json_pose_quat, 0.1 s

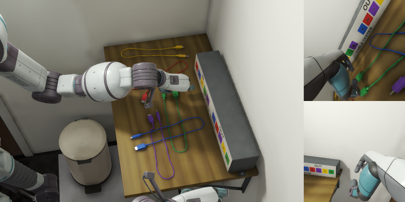R 642 -256 153, 34 40 -85, 94 -21 28, 14, tips 24 34 133, 26 83 136, 9 54 93. L 667 235 30, 9 46 -88, -99 9 -5, 17, tips 24 -32 133, 26 -84 135, 8 -54 92. Base. Camera 418 -640 1205, 10 58 -81, 98 -18 -1
{"right": {"position": [0.642, -0.256, 0.153], "rotation": [0.041, -0.728, -0.629, -0.268], "gripper": 0.014, "thumb": [0.024, 0.034, 0.133], "index": [0.026, 0.083, 0.136], "middle": [0.009, 0.054, 0.093]}, "left": {"position": [0.667, 0.235, 0.030], "rotation": [0.196, -0.660, 0.711, 0.144], "gripper": 0.017, "thumb": [0.024, -0.032, 0.133], "index": [0.026, -0.084, 0.135], "middle": [0.008, -0.054, 0.092]}, "base": [0.000, 0.000, 0.000]}

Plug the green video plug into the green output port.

{"right": {"thumb": [0.024, 0.034, 0.134], "index": [0.026, 0.082, 0.135]}, "left": {"position": [0.668, 0.233, 0.014], "rotation": [0.196, -0.663, 0.709, 0.144], "middle": [0.008, -0.054, 0.093]}}
